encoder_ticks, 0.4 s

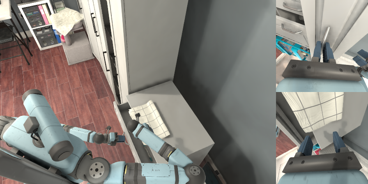R joints 97 72 -111 141 56 -93 29, 408 -380 988, 32 -35 -88, 59 -65 47, 61. L joints 28 9 -82 99 -15 -33 140, 397 -203 789, 49 -81 -33, 19 -27 94, 11. Torso joints 289. Camera -128 -565 2162, 55 25 -79, 40 -92 -1
3156,2869,787,3653,2682,986,2376,61,2372,2153,1117,3174,1873,1672,3639,11,289

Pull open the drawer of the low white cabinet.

3156,2868,787,3654,2682,985,2377,61,2323,2236,1101,3288,1836,1637,3597,2,289
